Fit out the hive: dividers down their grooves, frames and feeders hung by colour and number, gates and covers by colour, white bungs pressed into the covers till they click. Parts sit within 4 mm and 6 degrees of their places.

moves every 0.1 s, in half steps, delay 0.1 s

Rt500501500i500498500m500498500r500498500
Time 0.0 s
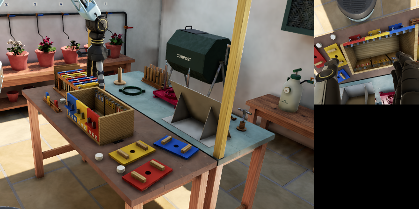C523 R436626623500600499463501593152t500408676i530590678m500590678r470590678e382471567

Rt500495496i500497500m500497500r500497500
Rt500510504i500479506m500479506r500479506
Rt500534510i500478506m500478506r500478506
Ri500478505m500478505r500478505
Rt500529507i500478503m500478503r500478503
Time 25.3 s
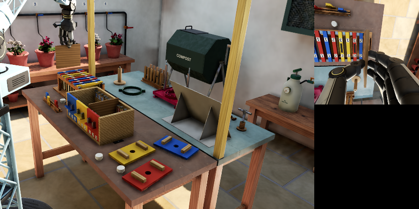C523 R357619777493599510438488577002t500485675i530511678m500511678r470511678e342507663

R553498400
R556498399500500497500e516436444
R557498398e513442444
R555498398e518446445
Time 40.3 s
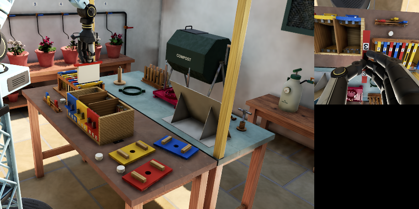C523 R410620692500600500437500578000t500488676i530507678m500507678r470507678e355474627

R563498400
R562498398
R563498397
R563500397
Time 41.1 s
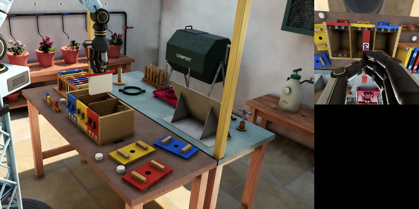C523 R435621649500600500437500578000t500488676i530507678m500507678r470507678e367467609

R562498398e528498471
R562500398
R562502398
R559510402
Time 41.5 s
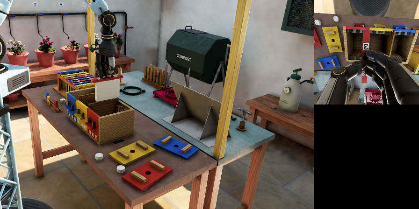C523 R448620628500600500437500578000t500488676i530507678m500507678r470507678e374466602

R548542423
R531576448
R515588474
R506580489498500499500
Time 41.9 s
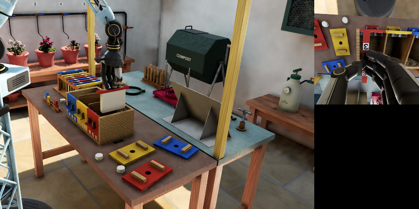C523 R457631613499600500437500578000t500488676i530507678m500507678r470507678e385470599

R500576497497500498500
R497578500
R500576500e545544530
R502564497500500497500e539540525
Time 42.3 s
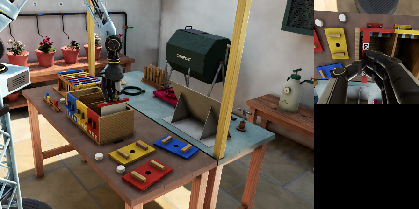C523 R457648612500600499437501578000t500488676i530507678m500507678r470507678e397479603

R501538498e523524513
R498514499498500499500e509508502
hold
hold
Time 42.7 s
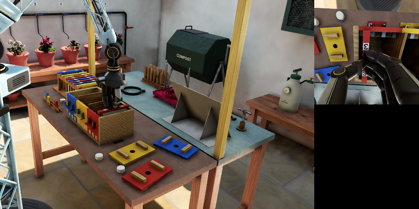C523 R457655612501600498437502578000t500488676i530507678m500507678r470507678e402484607

hold
R499504502498500499500
R499508504498500496500
R499510504
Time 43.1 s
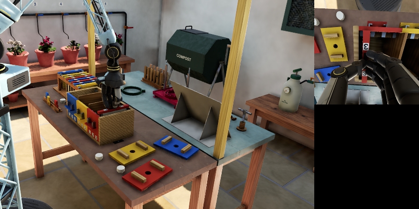C523 R457655612501600497437503578000t500488676i530507678m500507678r470507678e402485607

R499510502498500499500
R498512499
R500512500
R500510500498500499500
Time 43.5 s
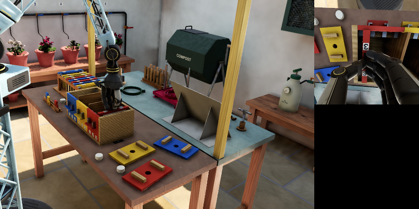C523 R457658612503600496437505578000t500488676i530507678m500507678r470507678e403486609

R500510500
R499512502
R500512500
R500512500
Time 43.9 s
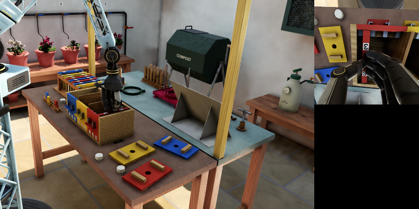C523 R457660612503600496437505578000t500488676i530507678m500507678r470507678e404488610

R500510500
hold
hold
R500500500
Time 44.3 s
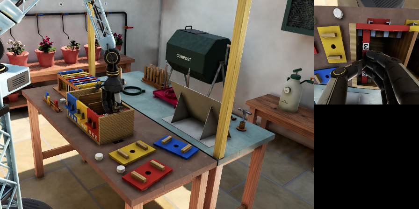C523 R457662613503600496437505578000t500488676i530507678m500507678r470507678e405489611

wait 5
Rt500530482i500483492m500484492r500483492
Rt500517490i500493495m500493495r500493495
Rt500500498i500504499m500504499r500504499
Rt500493500i500509500m500509500r500509500
Rt500491501i500510501r500510501
Rt500493502i500507501r500507501
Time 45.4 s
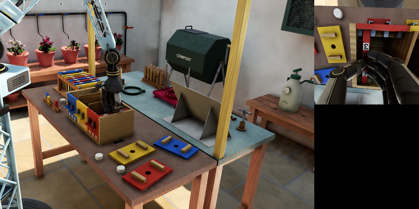C523 R457662612503600496437505578000t500488674i530510677m500511677r470511677e405489611

hold
hold
R498492499t500499500
R498474499r500499500
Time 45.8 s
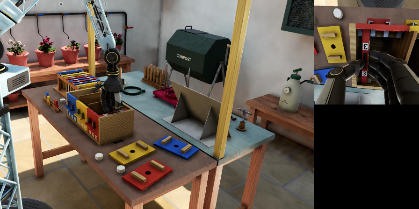C523 R457662613503600496437505578012t500482676i530517678m500516678r470517678e405489611

R495456506
R486440525
R473444550
R458468574502500501500
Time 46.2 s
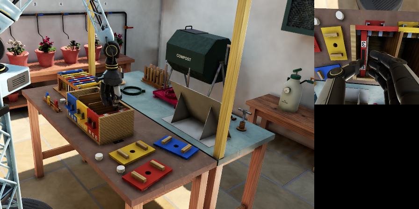C523 R455652616503600496437505578012t500481676i530517678m500517678r470517678e399484610

R445492589
R441500598
R441500601e447506558
R441500601e447508555
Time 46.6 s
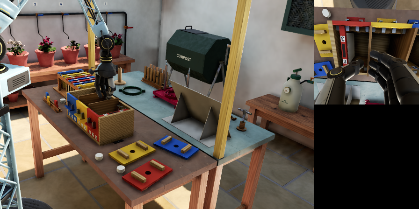C523 R446650632503600496438505578012t500481676i530517678m500517678r470516678e388481618

R441500601502500501500e448508551
R441500598
R439500600
R439502600
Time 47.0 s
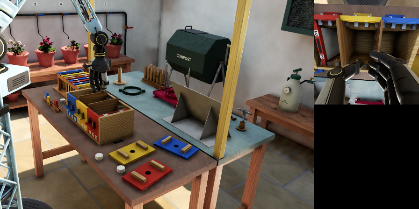C523 R433649655503600497438504578012t500481676i530517678m500517678r470516678e377483629

R439502600
R442500600502500501500
R442500600
R441500601
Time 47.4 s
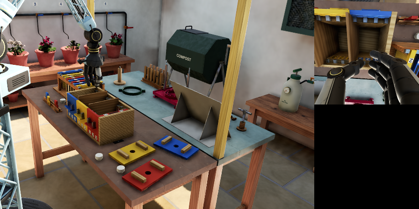C523 R421650676502600497438504578012t500481676i530517678m500517678r470516678e367486638

R439500600502500501500e452522539
R439500600e453524537
R442500600503500502500e457526535
R442500600
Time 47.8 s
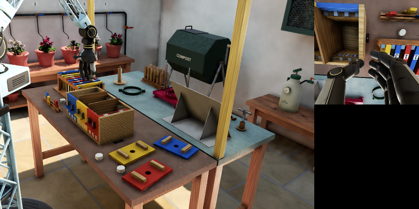C523 R410650695502600497438503578012t500481676i530517678m500517678r470516678e357491647

R442500600
R439502600
R439502600503500500500
R441502598
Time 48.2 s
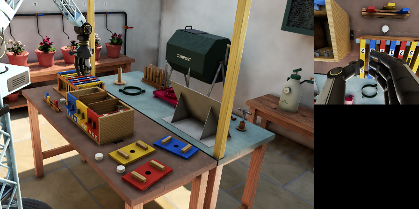C523 R398650716501600498438502578012t500481676i530517678m500517678r470516678e348498654

R442500600
R442500600502498501500e466544534
R444502598e467548535
R444508594503500502500e473552535
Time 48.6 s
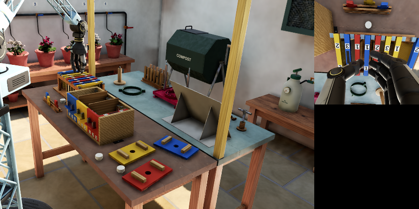C523 R385650740501600498437502578012t500481676i530517678m500517678r470516678e341506662

R455520577
R470540548
R487542523i500499500
R497526508
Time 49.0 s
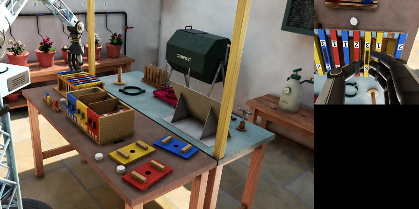C523 R377654753500600499437501578012t500481676i530517678m500517678r470516678e337518669

hold
R501498498
hold
hold
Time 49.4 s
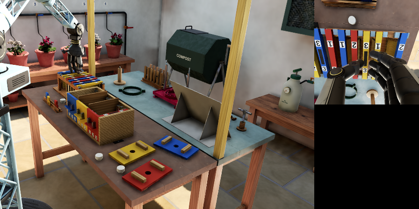C523 R376657754500600500437500578012t500481676i530517678m500517678r470516678e337520670

R501512498
R500522500500498500500
R500526500
R500518500
R498510499
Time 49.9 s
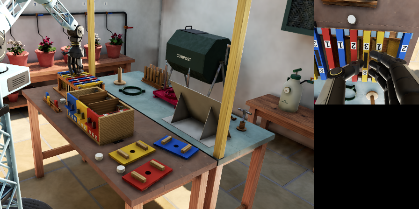C523 R376661754500600499437501577012t500481676i530517678m500517678r470516678e338522671

hold
hold
hold
Rt500501500i500498500m500499500r500498500
Rt500505500i500495500m500495500r500494500
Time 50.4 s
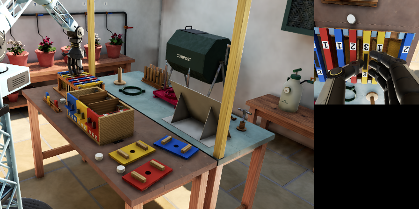C523 R376662754500600500437500577013t500481676i530517678m500517678r470516678e338523671

Ri500494500
Rt500505500i500494500m500495500r500494500
Rt500505500i500494500m500495500r500497500
Rt500505500i500500499m500495500r500500499
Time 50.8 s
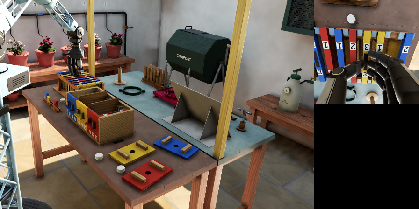C523 R376662754500600500437500577005t500484676i530512679m500512678r470512679e338523671

Rt500506500m500496500
Rt500506497i500494498m500497499r500495498
Rt500518490i500487496m500490495r500488496
Rt500529483i500481493m500483492r500481493
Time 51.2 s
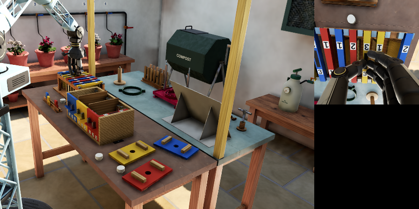C523 R376661754500600500437500577000t500489676i530509678m500509678r470509677e338522671

Rt500532480i500480491m500482491r500481492
Rr500481491
hold
hold
R501488498
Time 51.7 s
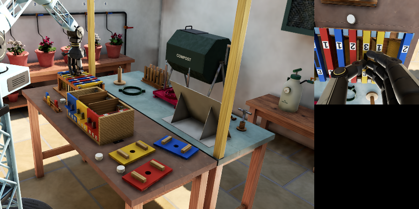C523 R376661754500600500437500577000t500489676i530508678m500508678r470508678e338522671

R501470498
R502440501
R500416500
R500398500e488446470
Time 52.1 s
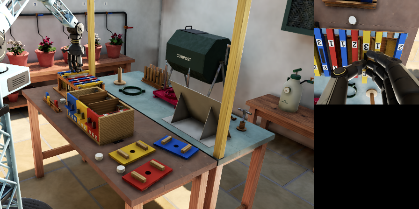C523 R376656754500600500437500577000t500489675i530508678m500508678r470508678e338519670

R500388500e485444468
R502386497
R506392489
R524416460
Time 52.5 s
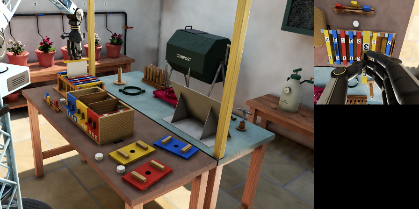C523 R376631754500600500437500577000t500489675i530508678m500508678r470508678e335507663

R539442431
R550470410
R554488402
R555500401e516454454
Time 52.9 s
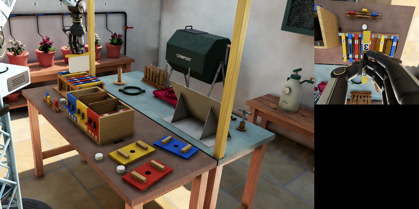C523 R383620742500600500437500577000t500489675i530508678m500508678r470508678e338494653

R553500400
R553498400
R555498401
R555500401
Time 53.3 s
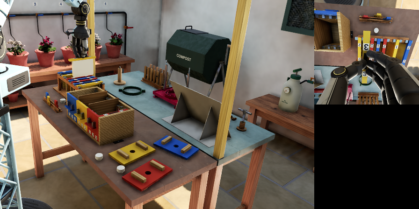C523 R395620718500600500437500577000t500489675i530508678m500508678r470508678e342484642

R553500400
R553498400
R555498401e521472460
R555498401
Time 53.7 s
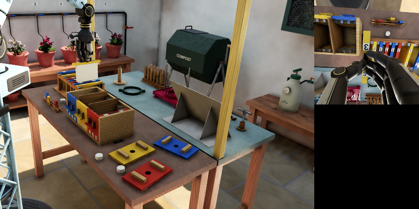C523 R406621697500600500437500577000t500489675i530508678m500508678r470508678e348477633

R553498400
R553500400
R553500400
R555500401
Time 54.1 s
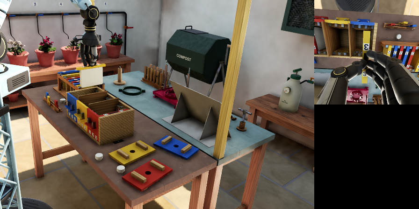C523 R417621676500600500437500577000t500489675i530508678m500508678r470508678e354471624

R555498401
R553498400e523488464
R553500400
R552506401498502499500
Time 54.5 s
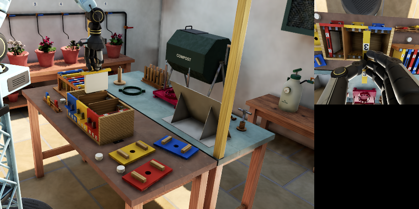C523 R427621658500600500437499577000t500489675i530508678m500508678r470508678e360468615

R552518408
R537550433
R521582460
R507586485
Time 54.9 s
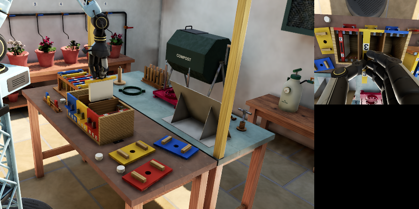C523 R436628638500600500437500578000t500489675i530508678m500508678r470508678e368468610

R501574496497500498500
R498570499495500496500e526540551
R498578499493500492500
R500574500493500492500
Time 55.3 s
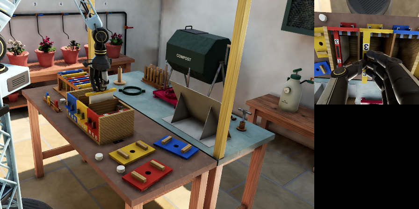C523 R437644637501600497437503578000t500489675i530508678m500508678r470508678e377476619

R500560500492500494500
R498534499
hold
R501500498501500498500
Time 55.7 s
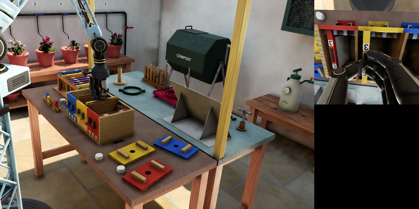C523 R437655637505600493438508578000t500489675i530508678m500508678r470508678e381485629

R501498498
hold
hold
hold
R499502502498500499500
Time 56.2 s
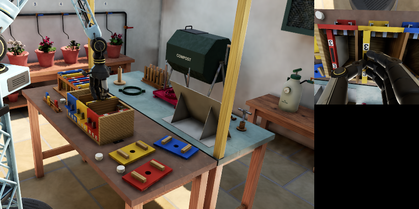C523 R437655637505600494438508578000t500489675i530508678m500508678r470508678e381485628

R498506503497500498500
R498508503495500496500
R499510502495500496500
R499512502495498496500
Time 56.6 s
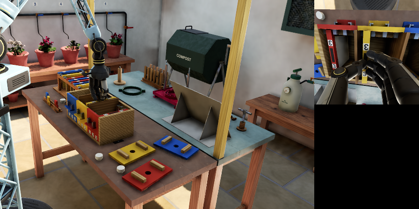C523 R437656637506599492438510578000t500489675i530508678m500508678r470508678e379486631

R499512502
R500512500497500498500
R500512500
R500512500
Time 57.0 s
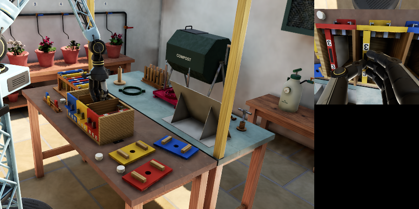C523 R437658638508599490437513577000t500489676i530508678m500508678r470508678e378488635

R500510500
R500510497
R498510499
hold
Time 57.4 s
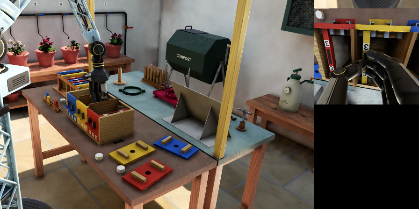C523 R437661638509599489438514577000t500489676i530508678m500508678r470508678e379490636

R500498500
hold
R501498498
hold
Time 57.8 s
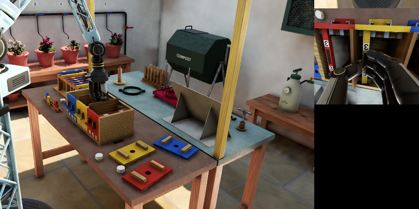C523 R437661638509599489438514577000t500489676i530508678m500508678r470508678e379490636

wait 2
Rt500531481i500482491m500483492r500482492
Rt500520488i500490494m500491495r500490495
Rt500503497i500502498m500502499r500502499
Rt500493500i500509500m500508500r500509500
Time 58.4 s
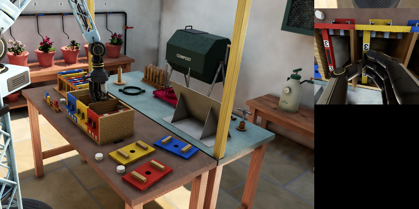C523 R437661638509599489438514577000t500489675i530508678m500508678r470508678e379490636

Rt500491501i500509500m500508500r500509500
Rt500489502m500506501r500508501
Rt500490502r500503500
Rt500491502i500501500
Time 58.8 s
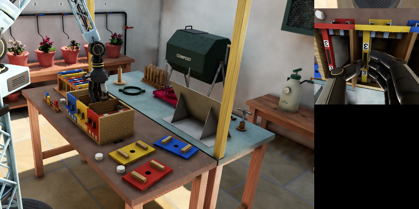C523 R436661638509599489438514577009t500484675i530517678m500516678r470517678e379490636

R502496497t500492502
R504482495t500492502
R502464501t500492502
R495446513
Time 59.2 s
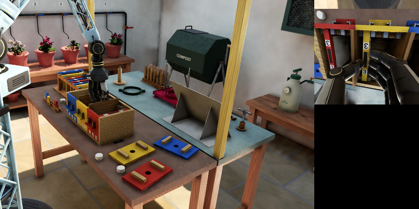C523 R437659638509599488438515577013t500481675i530517678m500517678r470517678e378489636

R484442536502500501500t500497501
R472462565503500502500t500503500
R462486587503500502500t500505499
R456500598503500502500e457514535
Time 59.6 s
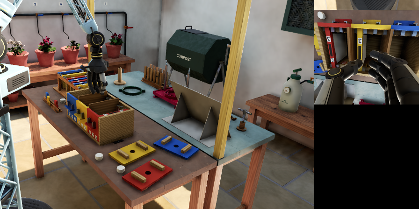C523 R433649647508599490438512577016t500477676i530517678m500517678r470517678e370483634

R455500599503500502500
R454500598503500502500
R456500598505500504500t500501500
R455502599505500504500
